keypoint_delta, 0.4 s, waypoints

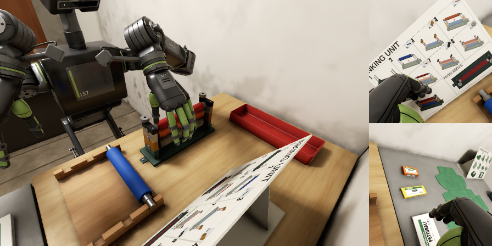R -337 275 279, 1 100 0, -13 0 -99, 79, tips 15 5 127, 21 96 127, 4 100 126, -12 102 122, -28 102 104. L -38 285 359, 0 100 0, -64 0 77, 85, tips 15 1 126, 21 -99 126, 4 -100 125, -12 -103 122, -28 -102 103. Base. Camera 1321, 2 60 80, 100 -3 0

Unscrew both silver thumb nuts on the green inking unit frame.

R549503544511500503488500496t499492498i500501499m500495500r500492500l500496502 L528503566508499503488501499t500499498i500505499m500503500r500508500l500503502 B500500500
